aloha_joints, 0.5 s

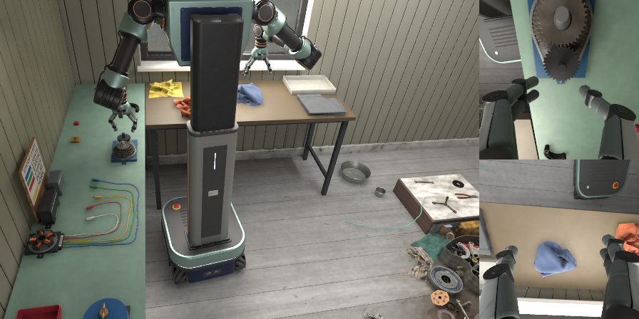R joints -13 52 122 51 -98 -65, 345 -379 274, 1 0 -100, 0 100 0, 126, tips 0 -75 146, 12 74 147, -12 74 147. L joints -35 28 111 24 -74 -90, 223 347 89, 1 0 -100, 18 98 0, 63, tips 0 40 146, 12 -39 147, -12 -40 146. Torso joints 821. Base. Camera -1373 377 1123, 73 -30 -61, -32 -94 8
[-0.605, 0.494, 1.942, 0.422, -1.300, -1.576, 0.50, 0.000, 0.040, 0.146, 0.012, -0.039, 0.147, -0.012, -0.040, 0.146, -0.222, 0.909, 2.129, 0.889, -1.702, -1.136, 1.00, 0.000, -0.075, 0.146, 0.012, 0.074, 0.147, -0.012, 0.074, 0.147, 0.821, 0.000, 0.000, 0.000]

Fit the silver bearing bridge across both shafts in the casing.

[-0.607, 0.494, 1.945, 0.420, -1.302, -1.574, 0.50, 0.000, 0.040, 0.146, 0.012, -0.040, 0.147, -0.012, -0.040, 0.147, -0.228, 0.918, 2.131, 0.896, -1.694, -1.131, 1.00, 0.000, -0.075, 0.146, 0.012, 0.074, 0.147, -0.012, 0.074, 0.147, 0.821, 0.103, -0.004, -0.231]
